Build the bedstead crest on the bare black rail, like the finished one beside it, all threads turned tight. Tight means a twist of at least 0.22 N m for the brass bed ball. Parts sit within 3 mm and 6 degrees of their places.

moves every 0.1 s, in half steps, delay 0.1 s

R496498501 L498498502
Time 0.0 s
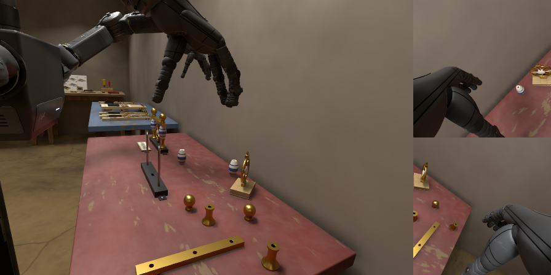C516 R499506320500600500595500532081t513490603i518589604m503590605r489590602l476588586e424482263 L493498448500600500405500468081t513510603i518411604m503410605r489410602l476412586e407455482

hold
Ri501500500r500491501l500498501
Rm501500500r500464495l502480506 L496500501
Ri502500500m502500500r502446473l505455497
Rr502455456l506448474
Rl504465460
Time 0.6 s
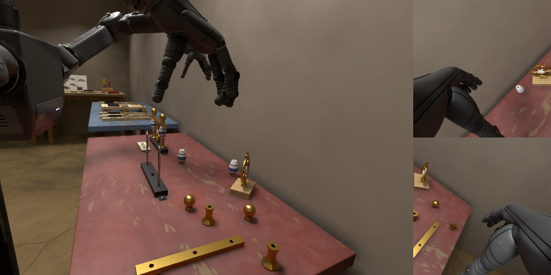C516 R499506320500600500595500532081t513490603i519589604m504590605r489556597l478568591e424482263 L493498448500600500405500468081t513510603i518411604m503410605r489410602l476412586e407455482

hold
Rl500499486
Rr500500498l501500498
Rr500500498l500500498 L491500507498502500500
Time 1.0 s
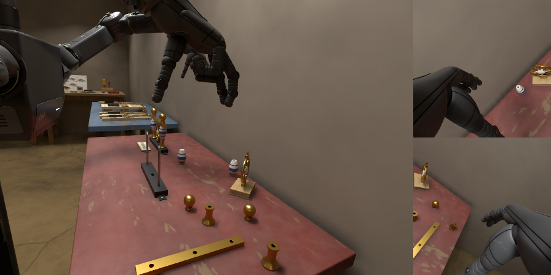C516 R499506320500600500595500532081t513489603i520589604m505590605r491533559l482532552e424482263 L493498448500600500405500468081t513510603i518411604m503410605r489410602l476412586e407455482

L481504515498506500500
Rr500500498 L467510527496510497500
L455516539496514497500
L446520546494518499500
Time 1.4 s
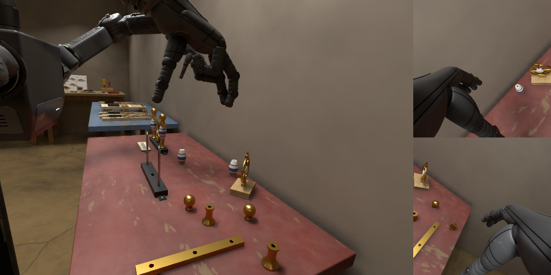C516 R499506320500600500595500532081t513489603i520589604m505590605r491533557l482532551e424482263 L491499450500600499404500471081t513510603i518411604m503410605r489410602l476412586e404457485

Rr500500499 L444522547492520499500
L444522547492520499500
L444522547494518499500e437540548
Rr500501499 L444522547494518499500e436540544
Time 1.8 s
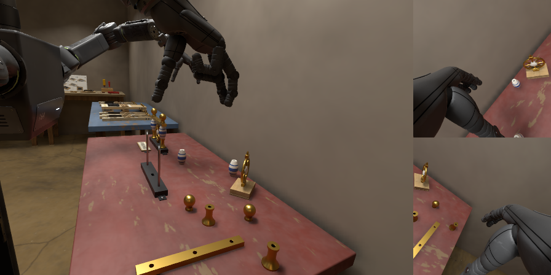C516 R499506320500600500595500532081t513489603i520589604m505590605r491533556l482532550e424482263 L482503457501600495402500481081t513510603i518411604m503410605r489410602l476412586e394463495

L444520547494518501500
L444522547494520501500
L444522547494520501500
L444522547492520501500
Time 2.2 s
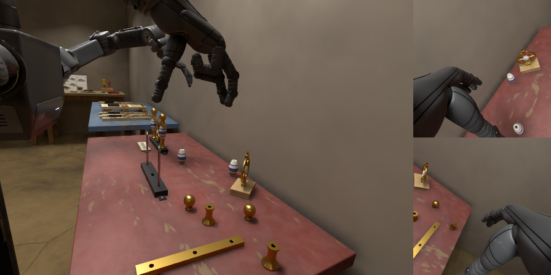C516 R499506320500600500595500532081t513489603i520589604m505590605r491534555l482532550e424482263 L473506465501600492400500492081t513510603i518411604m503410605r489410602l476412586e382471503

L444522545492520501500
L444522545494518501500
L444522545494518501500
L444522547494520501500
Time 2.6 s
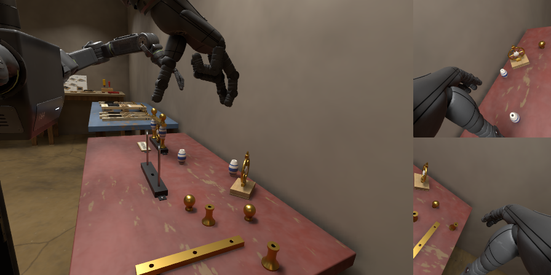C516 R499506320500600500595500532081t513489603i520589604m505590605r491534555l482532550e424482263 L463510473500599487400500504081t513510603i518411604m503410605r489410602l476412586e372481508

L444522547494520501500
L445520548494520501500
L446522546494518501500
L446522546494518501500
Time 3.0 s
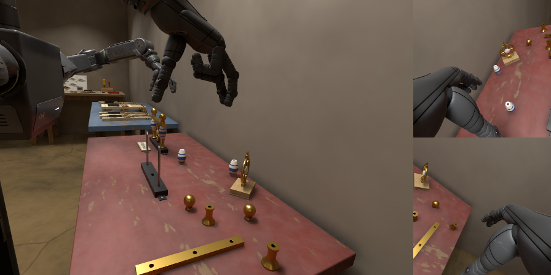C516 R499506320500600500595500532081t513489603i520589604m505590605r491534555l482532550e424482263 L454514481498599484401500516081t513510603i518411604m503410605r489410602l476412586e362490509

L444522545493520503500
L444520545493520503500
L444522545493520503500
L446522546493520503500
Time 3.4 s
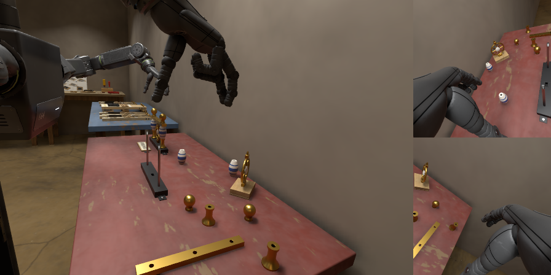C516 R499506320500600500595500532081t513489603i520589604m505590605r491534555l482532550e424482263 L445518489495598480404500527081t513510603i518411604m503410605r489410602l476412586e354497509

L446522546493520503500
L453518541495516503500
L463514530498512502500
L472510522498510502500
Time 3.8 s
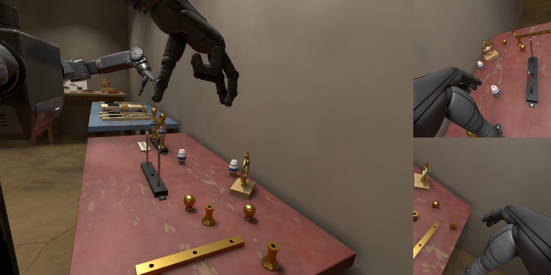C516 R499506320500600500595500532081t513489603i520589604m505590605r491534555l482532550e424482263 L436522497491597477407501538081t513510603i518411604m503410605r489410602l476412586e349501508

R498500498 L477508516498508502500
L477508516498506502500
Re500500502 L479506517498506502500e490494496
Re500500502 L477506516498508502500e488484496
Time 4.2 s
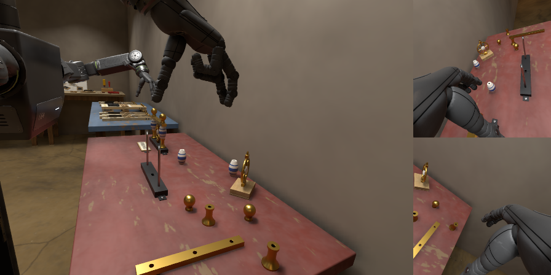C516 R499506320500600500595500532081t513489603i520589604m505590605r491534555l482532550e424482263 L431524500489596476409500542081t513510603i518411604m503410605r489410602l476412586e347503508

Re498500500 L477508516498508502500e488476496
Re498500500 L477510516498508502500e488474496
L477510518498508502500e491474494
Re500496502 L477510518500508502500e491470494
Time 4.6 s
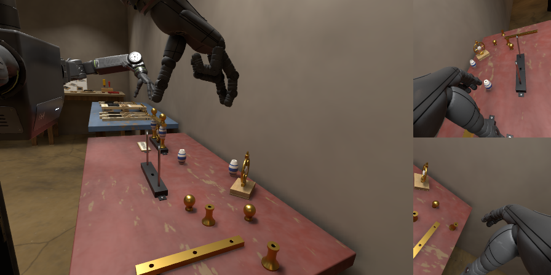C516 R499506320500600500595500532081t513489603i520589604m505590605r491534555l482532550e424482263 L428525504487596475411501546081t513510603i518411604m503410605r489410602l476412586e344500507

L474508520498510502500e495468495
L477508518498508502500e497468495
L484504512e498480498
L491504505500502500500e498488498
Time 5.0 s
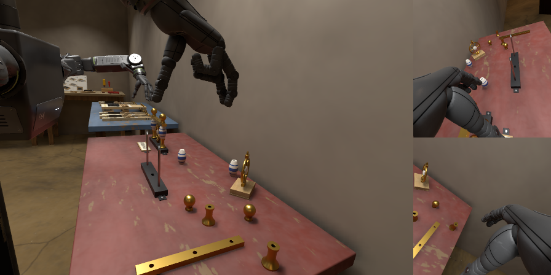C516 R499506320500600500595500532081t513489603i520589604m505590605r491534555l482532550e424482263 L424527507485596474414500551081t513510603i518411604m503410605r489410602l476412586e343494506

hold
hold
hold
hold
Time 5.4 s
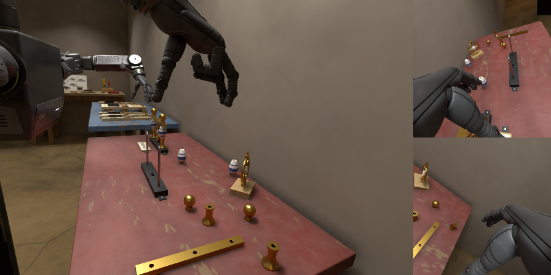C516 R499506320500600500595500532081t513489603i520589604m505590605r491534555l482532550e424482263 L423527508485595474414500552081t513510603i518411604m503410605r489410602l476412586e343493506

R498500502502500500500
R494502511510500504500
R491506529523500508500
R484508550540502515500e509520497
R478506571557504524500e511522498
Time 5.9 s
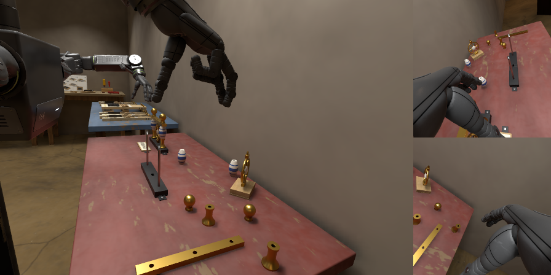C516 R498507323498600505595500532081t513489603i520589604m505590605r491534555l482532550e424483263 L423527508485595474414500552081t513510603i518411604m503410605r489410602l476412586e343493506

R473498589574506532500e514530498
R467484604588508545500e519542497
R465466614602512557500
R467444616614514572500
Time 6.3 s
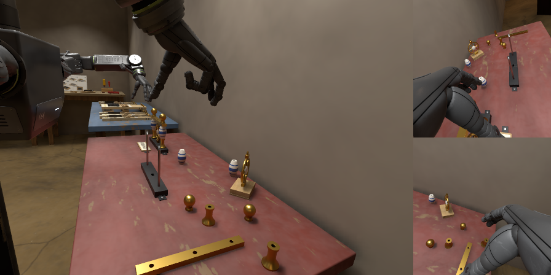C516 R494507338482589543595505530081t513489603i520589604m505590605r491534555l482532550e427488262 L423527508485595474414500552081t513510603i518411604m503410605r489410602l476412586e343493506

R473420611621518587500
R486398597626518606500
R507386578629518627500
R538386555628518647500e551562523 Le500500498
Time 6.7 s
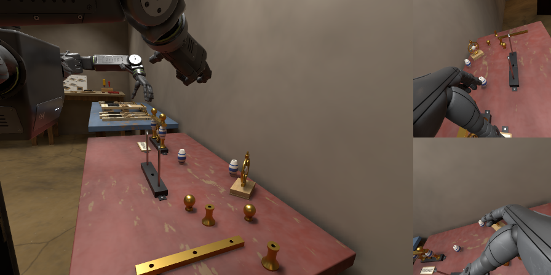C516 R488493359460526588590529532081t513489603i520589604m505590605r491534555l482532550e432497263 L423527508485595474414500552081t513510603i518411604m503410605r489410602l476412586e343493506

R573402534626514669500e558554530
R608432522621510688500e561552536
R637476519616502708500e566548543
R652528523609496723500
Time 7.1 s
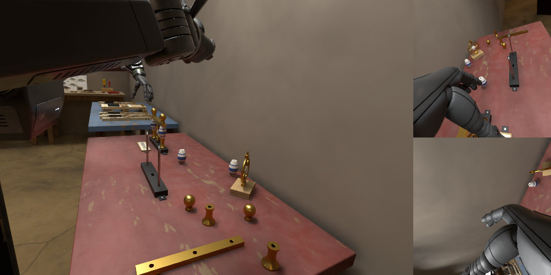C516 R499472366492433573547562563081t513489603i520589604m505590605r491534555l482532550e441507268 L423527508485596474414500552081t513510603i518411604m503410605r489410602l476412586e343493506

R653578531602494730500
R636620537592496728500
R607646538581504720500
R572656530567512710500e549480545
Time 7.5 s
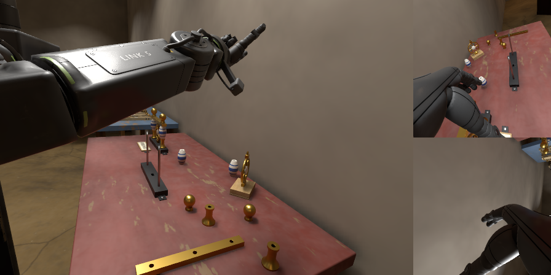C516 R529482370583453531477523595081t513489603i520589604m505590605r491534555l482532550e453512277 L423527508485595474414500552081t513510603i518411604m503410605r489410602l476412586e342492506

R536652518553520695500e539466535
R504636503541528681500e532452528
R477612492531532665500e523452520
R458584485524532650500e517452517 Le502502500
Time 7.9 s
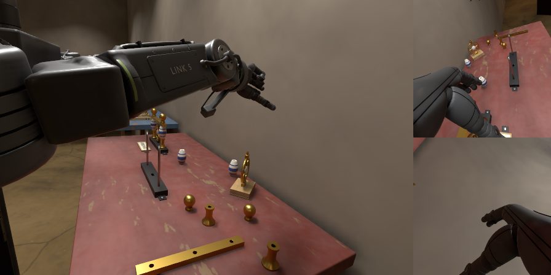C516 R538511373582553522497465594081t513489603i520589604m505590605r491534555l482532550e460508283 L423527508485595474414500552081t513510603i518411604m503410605r489410602l476412586e342492505

R446556483518532635500e514454514 Le502500500
R440534482515530620500e510456514 L498498498
R440514484511528605500e508464511
R445500487509524591500e507466509 Le506510503
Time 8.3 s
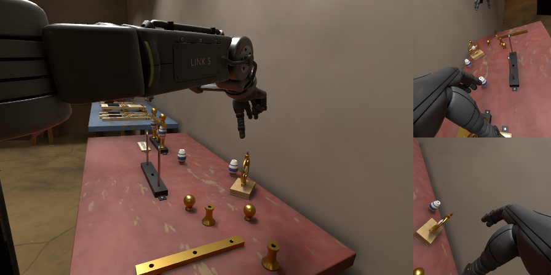C516 R528525371521595522544471585081t513489603i520589604m505590605r491534555l482532550e462500285 L423527508485595474414500552081t513510603i518411604m503410605r489410602l476412586e342492505

R453492490508518574500e505472509
R461488491505514558500e505476509
R471486493503510543500e503484507
R481490493502506527500e501486504
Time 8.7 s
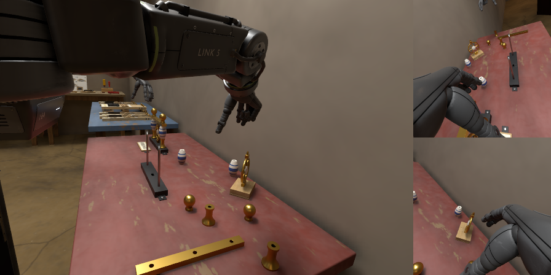C516 R519525369478594527563493577081t513489603i520589604m505590605r491534555l482532550e463495286 L423527508485595474414500551081t513510603i518411604m503410605r489410602l476412586e342493506

Re503494505
R494498497501502504500
hold
hold
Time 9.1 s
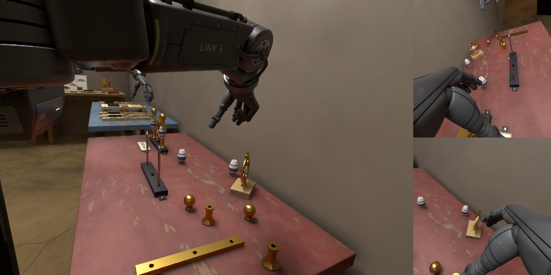C516 R516524369467590528566500576081t513489603i520589604m505590605r491534555l482532550e463493287 L423527508485595474414500552081t513510603i518411604m503410605r489410602l476412586e342493506

hold
hold
R498498498
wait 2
R496510497t500505501i500492501m500495500
R497524495t500510501i500487501m500489500
R499554496t500511501i500486501m500488500
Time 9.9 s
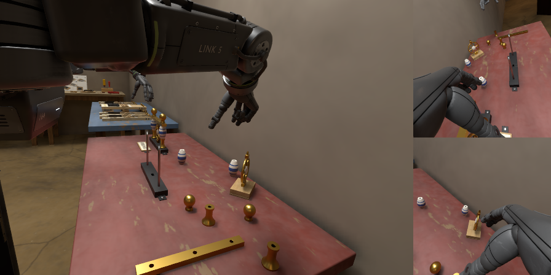C516 R516525369467590529566500575081t513492604i520584605m505587605r491534555l482532550e462494286 L423527508485595474414500552081t513510603i518411604m503410605r489410602l476412586e342493506

R501580496t500513500i500489500m500488500
R501606496t500512500i500496500m500488500
R501620496t500505500i500496500m500495500
R501626494t500505500i500496500m500495500e509536508
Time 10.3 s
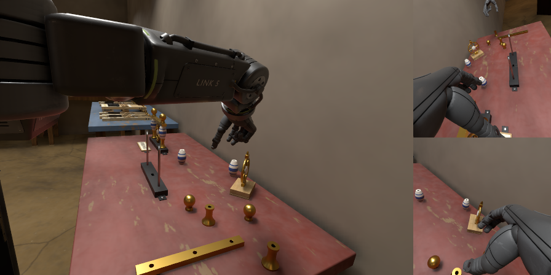C516 R516539368467590529566500575053t513507604i520572606m505572605r491534555l482532550e462498286 L423527508485595474414500552081t513510603i518411604m503410605r489410602l476412586e342493506

R501626496t500509500i500495500m500497500l501500499
R499620496498500500500t500502500i500499500m500498500
R496610497t500508499i500496499m500495499
R496594499t500497500i500501500m500500499
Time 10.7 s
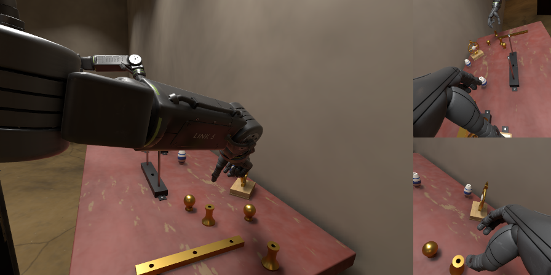C516 R517560368467590528566500576044t513512605i520568606m505569605r491534555l482532550e464505287 L423527508485595474414500551081t513510603i518411604m503410605r489410602l476412586e342493506

R494578501m500501500
R494560501i500502500
R494544501t500498500m500501501
R496526499
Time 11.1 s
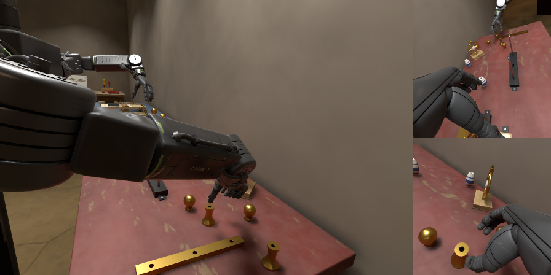C516 R516573368467590528566501576046t513510605i520569605m505569605r491534555l482532550e464511289 L423527508485595474414500552081t513510603i518411604m503410605r489410602l476412586e342493506

hold
hold
hold
hold
R496506501
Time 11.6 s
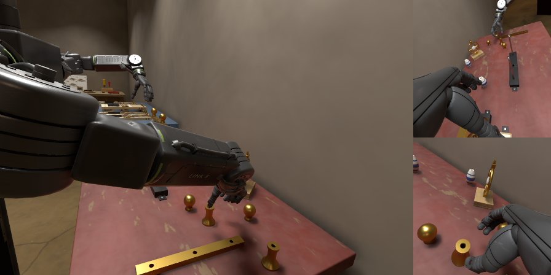C516 R516576368467590528566501575046t513510604i520569605m505569606r491534555l482532550e465513290 L423527508485595474414500552081t513510603i518411604m503410605r489410602l476412586e342493506

R493514505502500500500
R488528510
R486536514
R484542513e506514513
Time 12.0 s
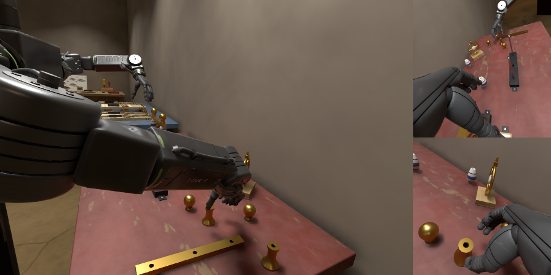C516 R515579370467590529566500575046t513510604i520569605m505569606r491534555l482532550e465514290 L423527508485595474414500552081t513510603i518411604m503410605r489410602l476412586e342493506

R482544513
R484536512
R487530508
hold
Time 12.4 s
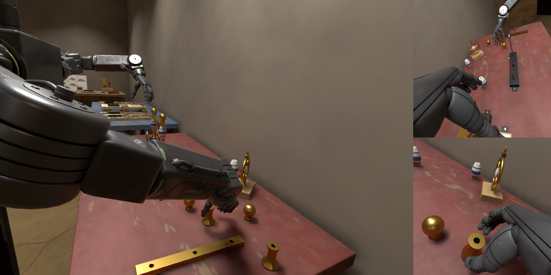C516 R512586372467590529566500576046t513510604i520569605m505569606r491534555l482532550e465516292 L423527508485595474414500552081t513510603i518411604m503410605r489410602l476412586e342493506

hold
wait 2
Rt499509500i499498500m498497500
Ri500498501m498498501
Rt499509500i500494500m498495499
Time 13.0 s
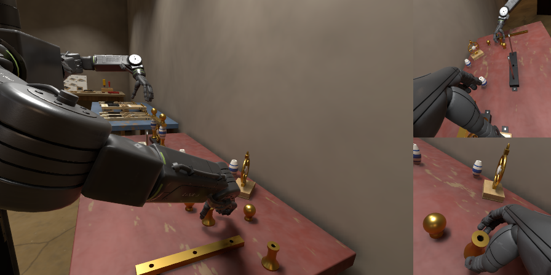C516 R511588372467590529566500575045t513511605i520568605m505568606r491534555l482532550e465517293 L423527508485595474414500552081t513510603i518411604m503410605r489410602l476412586e342493506

Rt500508500m499495499
Rt500508500i500494500m500495499
Rt501508499i500495499m500495498
Ri500495499m500495498
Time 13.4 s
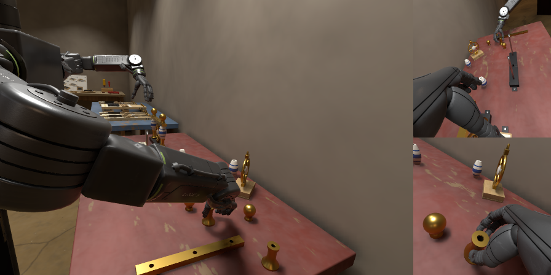C516 R511588372467590529566500575028t512522605i520563605m503563605r491534555l482532550e465517293 L423527508485595474414500552081t513510603i518411604m503410605r489410602l476412586e342493506

Rt501504500i500495499m500495498
Ri499495499m500495498
Ri499495498m500495498
Ri499495499m500495498
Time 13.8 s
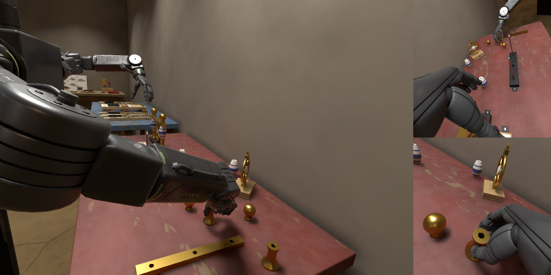C516 R511588372467590529566500575017t513527604i519556604m503557603r491534555l482532550e465517293 L423527508485595474414500552081t513510603i518411604m503410605r489410602l476412586e342493506

Ri500495499m500495498
Ri500495499m501495498
Rt499501499i500495498
R498494498m501495497
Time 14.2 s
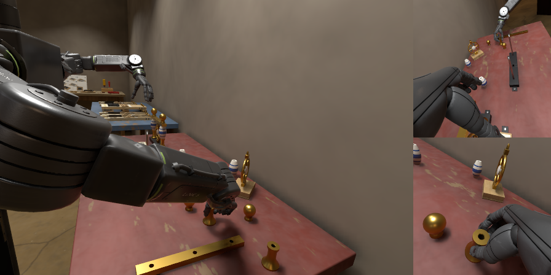C516 R512588372467590529566500575014t513526605i519553603m503552601r491534555l482532550e465517293 L423527508485595474414500552081t513510603i518411604m503410605r489410602l476412586e342493506

R498484498t498503499
R498466498t499506499
R498444500
R500436500
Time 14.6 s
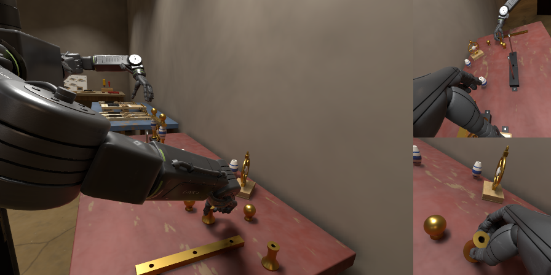C516 R511585372467590529566500575014t512524605i519550602m504550599r491534555l482532550e465516292 L423527508485595474414500552081t513510603i518411604m503410605r489410602l476412586e342493506

R498444500
R498462498
R498480498
hold
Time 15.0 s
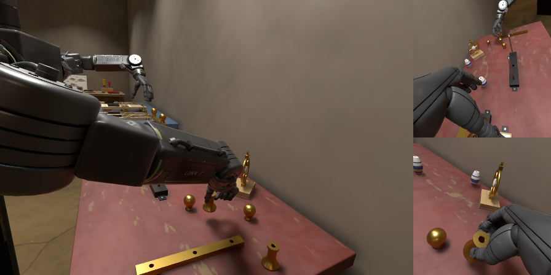C516 R511576372467590529566500575014t512524605i519550602m504551599r491534555l482532550e465512290 L423527508485595474414500552081t513510603i518411604m503410605r489410602l476412586e342493506

hold
hold
R495486503
R490472511e506480503
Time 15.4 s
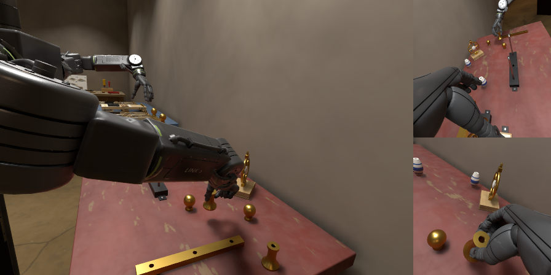C516 R512575372467590529566500575014t512524605i519550602m504551599r491534555l482532550e465512289 L423527508485595474414500552081t513510603i518411604m503410605r489410602l476412586e342493506

R480446521
R470422532498498498500
R463400540
R458388546
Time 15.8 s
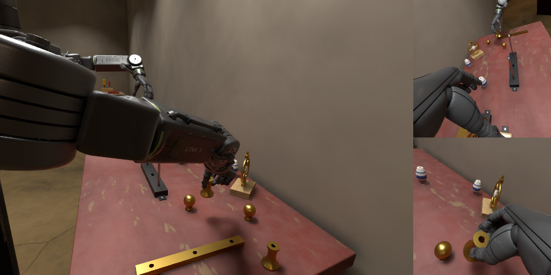C516 R508566376467590528565500576014t512524605i519550602m504551599r491534555l482532550e465507289 L423527508485595474414500552081t513510603i518411604m503410605r489410602l476412586e342493506

R455386551498500500500
R450388557e511444520
R445398566496500499500
R435412576496498499500
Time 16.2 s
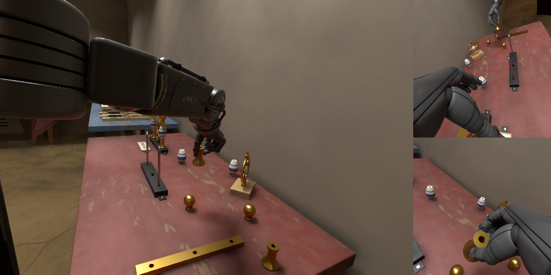C516 R501547386468591527565500576014t512524605i519550602m504551599r491534555l482532550e465498290 L423527508485595474414500552081t513510603i518411604m503410605r489410602l476412586e342493506

R427432587496498499500
R420452594496498499500
R415470597496498499500e532456578
R414484601496498499500e532456590
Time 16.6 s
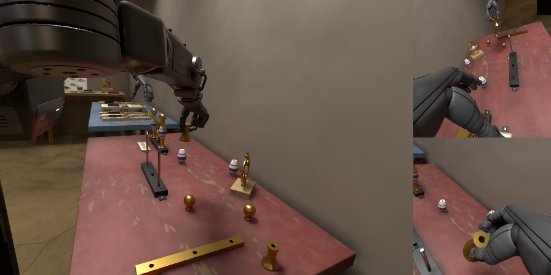C516 R489536401469592524565502576013t512524605i519550602m504551599r491534555l482532550e469490298 L423527508485595474414500552081t513510603i518411604m503410605r489410602l476412586e343494506

R412494601e528458600
R412498603496500499500e525464607
R412498601496500499500e520472615
R412498601496498499500e512474622
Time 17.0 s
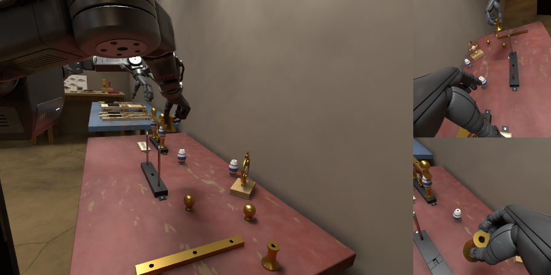C516 R474534419469593521564504577013t512525605i519550602m504551599r491534555l482532550e474482314 L423527508485595474414500552081t513510603i518411604m503410605r489410602l476412586e342493506

R412498601496498497500
R412498603
R414498601496500497500
R417502596
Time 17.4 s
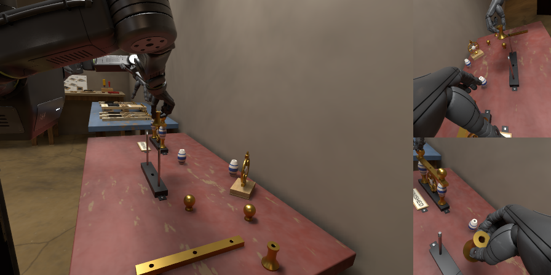C516 R459535437470594518563506577013t512525605i519550602m504551599r491534555l482532550e476478336 L423527508485595474414500552081t513510603i518411604m503410605r489410602l476412586e342493506

R432514580498500500500e480500606
R448530558e482508582
R470538532500500500500e492516551
R486538512
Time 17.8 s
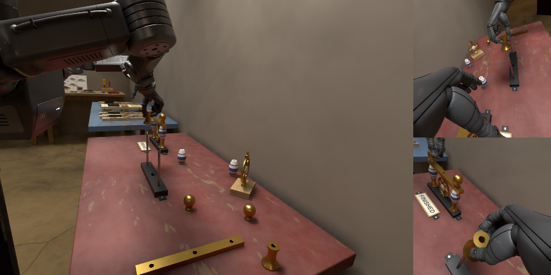C516 R448538451470594516563507577013t512525605i519550602m504551599r491534555l482532550e473477355 L423527508485595474414500552081t513510603i518411604m503410605r489410602l476412586e342493506

R496524501
hold
hold
hold
